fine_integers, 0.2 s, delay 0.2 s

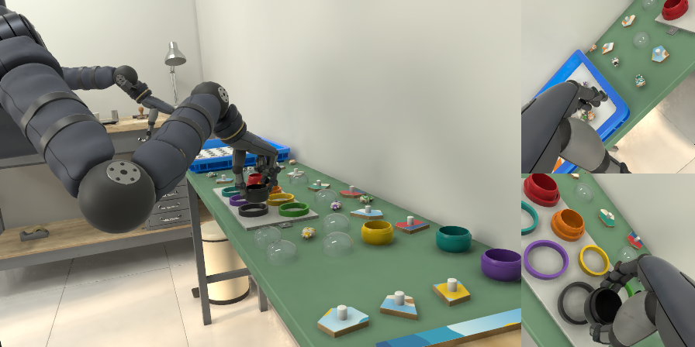R 480 -246 67, 0 0 -100, 99 17 0, 47, tips 14 15 124, 24 75 125, 6 77 125, -10 43 56, -22 42 51. L 470 310 135, 0 0 -100, -91 42 0, 96, tips 15 12 123, 21 -106 124, 4 -106 125, -13 -107 122, -28 -104 102. Base. Camera 63 -1027 301, 47 85 -22, 86 -50 -8
48014,-24622,6732,20224,24028,-56,4653,1441,1461,12426,2445,7525,12538,636,7702,12483,-993,4257,5572,-2203,4166,5079,47032,30973,13478,-16880,26437,25,9600,1506,1198,12309,2108,-10568,12423,399,-10623,12529,-1253,-10686,12156,-2815,-10439,10221,0,0,0

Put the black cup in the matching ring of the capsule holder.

48117,-22391,6133,20250,24080,35,3163,1630,2961,12225,2280,6797,12432,619,6973,12307,-1003,4275,5558,-2165,4168,5067,46995,30955,13483,-16882,26442,17,9600,1506,1198,12309,2108,-10568,12423,399,-10622,12529,-1253,-10686,12156,-2815,-10439,10221,1,-1,0
